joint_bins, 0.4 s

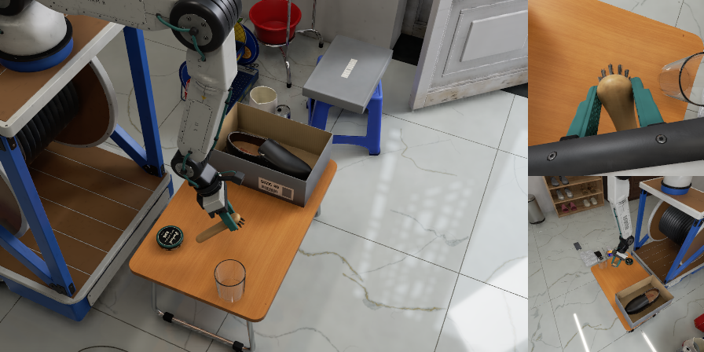R joints -5 83 111 0 -41 -26, 700 10 404, 44 4 -90, 47 -86 20, 36. Camera 1187 -877 1749, -27 60 -76, 91 42 1

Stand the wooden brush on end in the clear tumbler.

137 126 141 128 82 148 1
